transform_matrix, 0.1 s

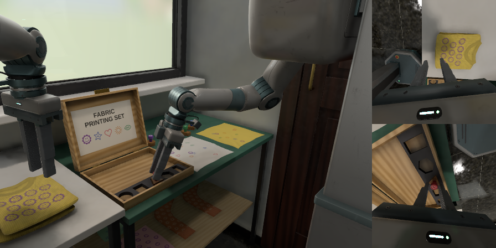R 432 107 51, 15 31 -94, -90 43 0, 33. L 407 444 203, 0 -1 -100, 96 27 0, 40. Base. Camera -194 602 502, 66 -67 -33, -70 -71 3
right matrix: -0.401 -0.904 0.148 0.432 -0.850 0.427 0.307 0.107 -0.341 -0.003 -0.940 0.051; gripper: 0.033
left matrix: -0.271 0.962 -0.001 0.407 0.962 0.271 -0.005 0.444 -0.005 -0.002 -1.000 0.203; gripper: 0.040
base: 0.000 0.000 0.000

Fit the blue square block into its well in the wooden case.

right matrix: -0.404 -0.902 0.150 0.433 -0.850 0.431 0.302 0.104 -0.338 -0.006 -0.941 0.073
left matrix: -0.271 0.962 -0.001 0.407 0.962 0.271 -0.005 0.444 -0.004 -0.002 -1.000 0.203
